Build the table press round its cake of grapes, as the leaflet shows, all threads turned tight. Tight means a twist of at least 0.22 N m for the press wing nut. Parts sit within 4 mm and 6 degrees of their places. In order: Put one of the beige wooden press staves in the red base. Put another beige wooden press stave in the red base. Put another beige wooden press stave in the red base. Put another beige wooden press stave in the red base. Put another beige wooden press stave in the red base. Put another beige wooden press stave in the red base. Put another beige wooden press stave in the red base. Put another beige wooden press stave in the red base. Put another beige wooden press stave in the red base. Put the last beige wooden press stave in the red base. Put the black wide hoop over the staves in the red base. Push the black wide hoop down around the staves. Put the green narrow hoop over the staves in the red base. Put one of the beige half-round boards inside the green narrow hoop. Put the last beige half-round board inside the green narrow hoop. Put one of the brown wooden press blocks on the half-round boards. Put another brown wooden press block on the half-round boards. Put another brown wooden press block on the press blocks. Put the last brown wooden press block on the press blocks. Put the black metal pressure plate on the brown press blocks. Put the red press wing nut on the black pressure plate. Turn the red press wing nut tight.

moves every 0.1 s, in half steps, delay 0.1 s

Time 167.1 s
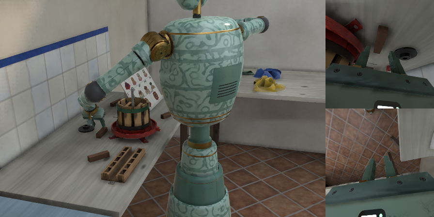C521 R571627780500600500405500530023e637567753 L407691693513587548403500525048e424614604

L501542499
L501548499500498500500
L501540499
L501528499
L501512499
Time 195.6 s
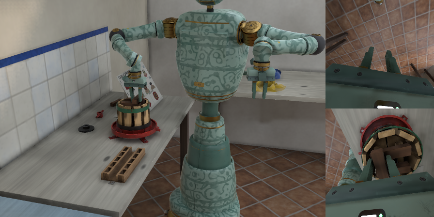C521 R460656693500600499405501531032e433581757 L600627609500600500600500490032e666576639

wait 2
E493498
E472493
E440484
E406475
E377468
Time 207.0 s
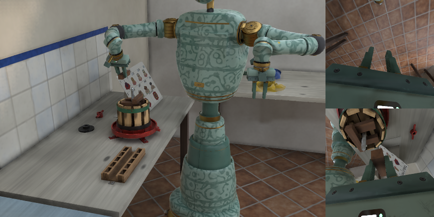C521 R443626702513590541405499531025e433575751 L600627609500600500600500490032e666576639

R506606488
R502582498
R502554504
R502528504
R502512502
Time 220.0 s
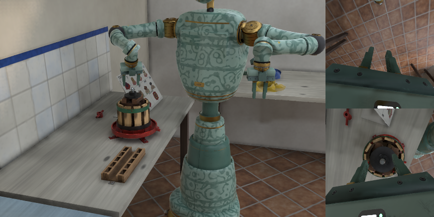C521 R452636704492594534598501520062e433575752 L600627609500600500600500490032e666576639

R423534586490512498500
R417540593490512498500
R415542595490512500500
R415540593488512500500
R415542595488514500500
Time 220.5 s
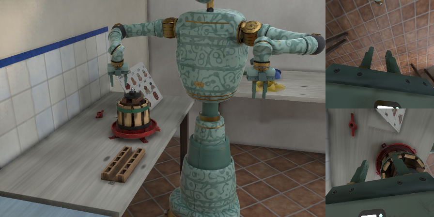C521 R433644725498596526600500510062e435576781 L600627610500600500600500490032e666576639

R413540595488514502500
R413542595488512502500
R415546591488512500500
R419554590488514502500
R430574578486514502500
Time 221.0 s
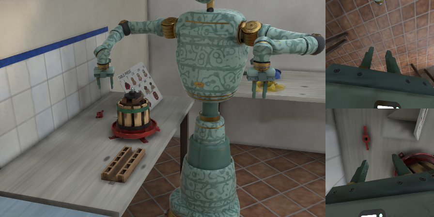C521 R410655750501599515600499498062e442574799 L600627610500600500600500490032e666576639

R442596562486516502500
R461612541486514502500
R477614519488512504500
R492596506490510504500e485534460
R502572498494508502500
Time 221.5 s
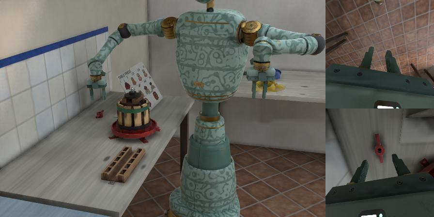C521 R397680765501600503599500485062e440579796 L600627610500600500600500490032e666576639

R502544494496504502500
R504526498498502500500
hold
R500502498
hold
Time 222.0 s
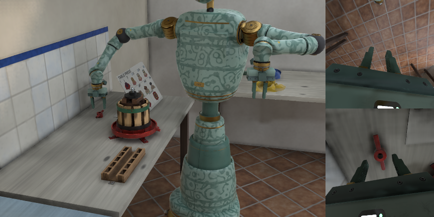C521 R397691765500600500598500481062e439584790 L600627609500600500600500490032e666576639

hold
R502516500
R504534500500502500500
R504548500
R502552498
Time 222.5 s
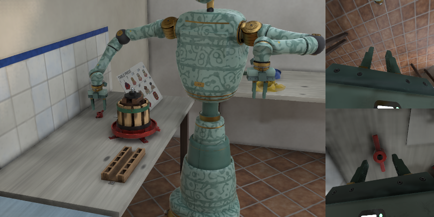C521 R397695764500600500598500481062e438587788 L600627610500600500600500490032e666576639

R502544498
R502530500
R502516500
hold
hold
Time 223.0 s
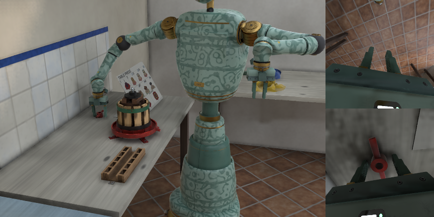C521 R397705764500600500598500480062e439594783 L600627609500600500600500490032e666576639

R500498502500502500460
R500498502500502500460
R500500500500500500460
R500500500500500500490
R500500500500500500490
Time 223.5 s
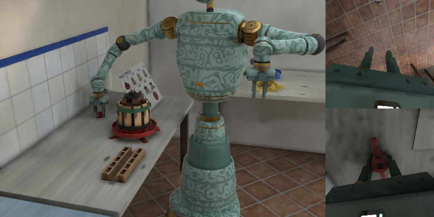C521 R397705764500600500598500480038e439594783 L600627610500600500600500490032e666576639

R500500500500500500490
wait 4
R500478500
R500454500
R500420500
R500392500
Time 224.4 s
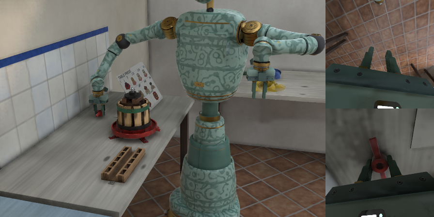C521 R397700764500600500598500480038e438591785 L600627609500600500600500490032e666576639

R502370500500496500500
R504366496500490500500
R512374490500476500500
R521390483500460498500
R529418473500442498500
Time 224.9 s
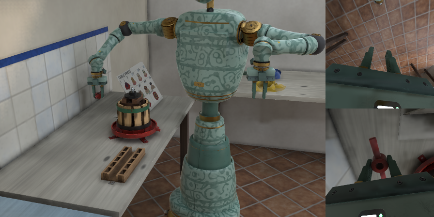C521 R398670763499600500599501488038e443574802 L600627610500600500600500490032e666576639

R537440465500428500500
R541460463500420500500
R543470463500418500500
R543476463500416498500
R543476461500416498500
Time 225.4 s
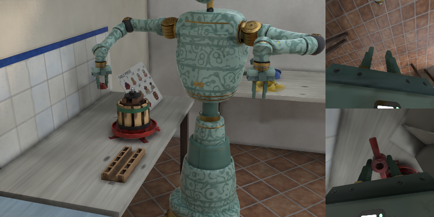C521 R408655755499600500587500550038e447570807 L600627610500600500600500490032e666576639

R545476459498416500500
R545476461498416500500
R545474463500416500500
R543474461500416500500
R543476461500416500500
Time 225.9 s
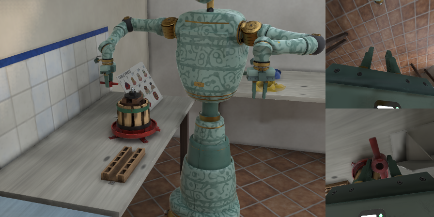C521 R419649745500600500528500596038e446570807 L600627610500600500600500490032e666576639

R543476461500416498500
R543476463500418498500
R543476463500418500500
R543476461500418500500
R545476461500418500500
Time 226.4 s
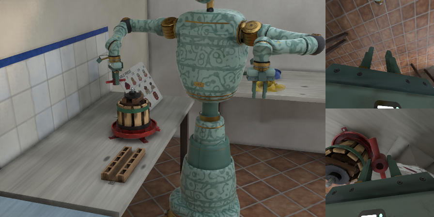C521 R431643734500600500453500588038e444571803 L600627609500600500600500490032e666576639

R545474461500414500500
R543474463500416498500
R543476463500416498500
R545476461498416500500e481502463
R543476461498418500500
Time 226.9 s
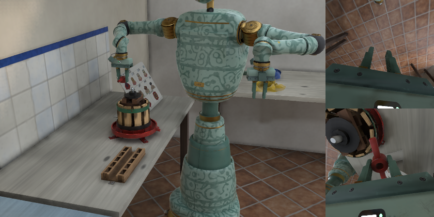C521 R442637724500600500405500530038e440574795 L600627610500600500600500490032e666576639

R543474461500418500500
R545476463500416500500
R541476465500422500500
R535480469500432498500
R529486477500446498500
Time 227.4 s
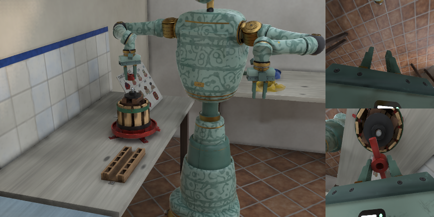C521 R453631714499600500409499458038e435574784 L600627609500600500600500490032e666576639

R518504485500466500500
R510520492500482500500
R504524498500492500500
R500516500
hold
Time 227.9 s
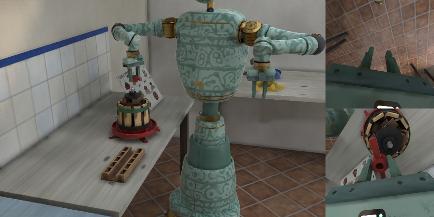C521 R458634710500600500426500433038e434576778 L600627609500600500600500490032e666576639

hold
hold
R495500478
R489504458
R490508452
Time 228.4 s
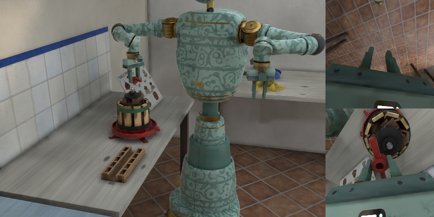C521 R457635709500600500426500433038e434576777 L600627610500600500600500490032e666576639

R491512460
R495516478
R498516494
R500510502
hold
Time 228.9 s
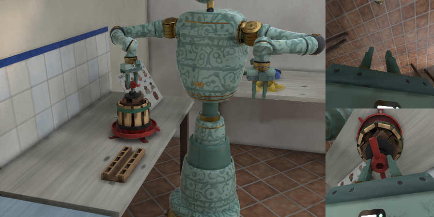C521 R455639701500600500426500433038e433579768 L600627609500600500600500490032e666576639

hold
hold
R500500500
R500504500
R502508500
R502510502
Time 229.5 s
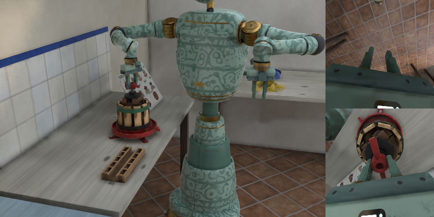C521 R455640701500600500426500433038e433579769 L600627609500600500600500490032e666576639

R502508500
R502498500
hold
hold
hold
